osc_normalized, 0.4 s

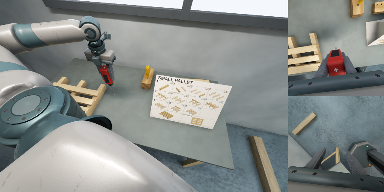R 423 -542 278, 0 0 -100, -91 40 0, 76. L 355 486 275, 1 0 -100, 40 -92 0, 42. Base. Head 37 54. Camera 112 45 729, 47 36 -81, 61 -80 0

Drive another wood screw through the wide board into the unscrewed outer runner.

[0.000, 0.000, 0.000, 0.000, 0.000, 0.000, -0.19, -0.554, 0.260, 0.001, 0.000, 0.000, 0.000, 0.50, 0.000, 0.000, 0.000, 0.000, 0.000]
